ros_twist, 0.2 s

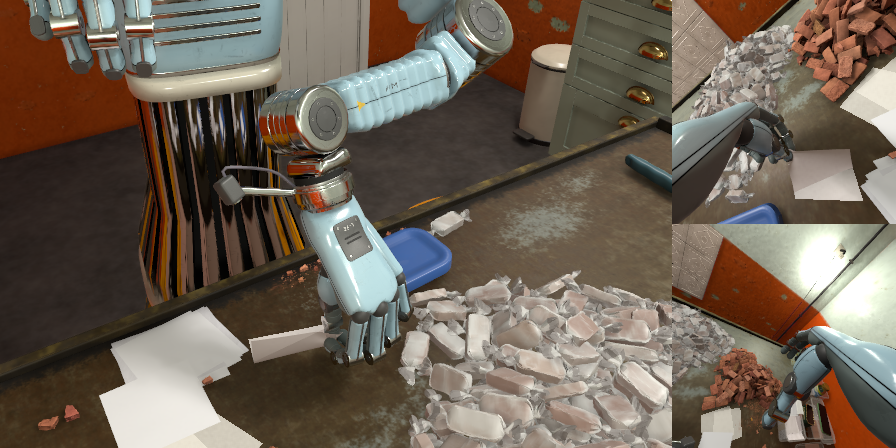R 488 -109 440, 0 0 -100, 98 -18 0, 108, tips 16 23 126, 25 155 127, 7 155 127, -11 156 122, -28 156 103. L 463 50 55, -38 -14 -91, -86 -32 41, 0, tips 16 -81 126, 25 -92 128, 7 -91 128, -11 -90 122, -28 -93 106. Camera 958 -135 590, -76 28 -58, 34 94 0

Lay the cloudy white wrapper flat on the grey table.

right_twist: {linear: {x: 0.000, y: 0.000, z: 0.000}, angular: {x: 0.00, y: 0.00, z: 0.00}}
right_gripper: {position: 0.108}
right_thumb: {thumb_x: 0.000, thumb_y: 0.000, thumb_z: 0.000}
right_index: {index_x: 0.000, index_y: 0.000, index_z: 0.000}
right_middle: {middle_x: 0.000, middle_y: 0.000, middle_z: 0.000}
right_ring: {ring_x: 0.000, ring_y: 0.000, ring_z: 0.000}
right_little: {little_x: 0.000, little_y: 0.000, little_z: 0.000}
left_twist: {linear: {x: 0.000, y: 0.003, z: -0.009}, angular: {x: 0.01, y: -0.03, z: 0.00}}
left_gripper: {position: 0.000}
left_thumb: {thumb_x: 0.000, thumb_y: 0.000, thumb_z: 0.000}
left_index: {index_x: 0.000, index_y: 0.000, index_z: 0.000}
left_middle: {middle_x: 0.000, middle_y: 0.000, middle_z: 0.000}
left_ring: {ring_x: 0.000, ring_y: 0.000, ring_z: 0.000}
left_little: {little_x: 0.000, little_y: 0.000, little_z: 0.000}
